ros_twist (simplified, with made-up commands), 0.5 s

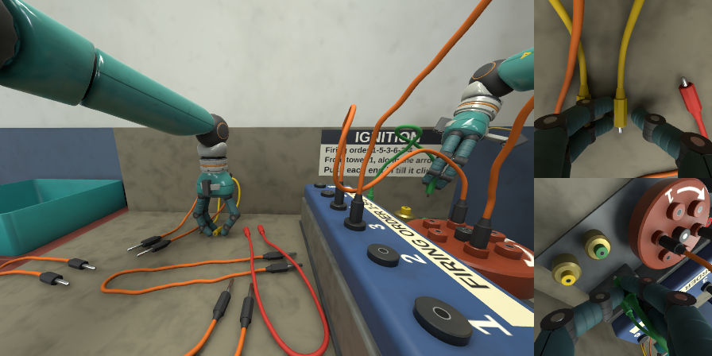R 534 -381 983, -12 50 -86, -75 52 41, 0, tips 0 -7 143, 12 6 147, -12 12 148. L 607 84 848, -1 1 -100, -32 -95 0, 17, tips 0 17 145, 12 -17 146, -12 -17 147. Base. Head -4 13. Camera 200 -7 1073, 97 -7 -23, -7 -100 0

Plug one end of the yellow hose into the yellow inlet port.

right_twist: {linear: {x: 0.000, y: 0.000, z: -0.066}, angular: {x: 0.00, y: 0.00, z: 0.00}}
right_gripper: {position: 0.000}
right_thumb: {thumb_x: 0.000, thumb_y: 0.000, thumb_z: 0.000}
right_index: {index_x: 0.000, index_y: 0.000, index_z: 0.000}
right_middle: {middle_x: 0.000, middle_y: 0.000, middle_z: 0.000}
left_twist: {linear: {x: 0.001, y: 0.000, z: 0.000}, angular: {x: 0.00, y: 0.00, z: 0.00}}
left_gripper: {position: 0.018}
left_thumb: {thumb_x: 0.000, thumb_y: 0.000, thumb_z: 0.000}
left_index: {index_x: 0.000, index_y: 0.000, index_z: 0.000}
left_middle: {middle_x: 0.000, middle_y: 0.000, middle_z: 0.000}
cmd_vel: {linear: {x: 0.000, y: 0.000}, angular: {z: 0.000}}
head: {pan: 0.00, tilt: 0.00}
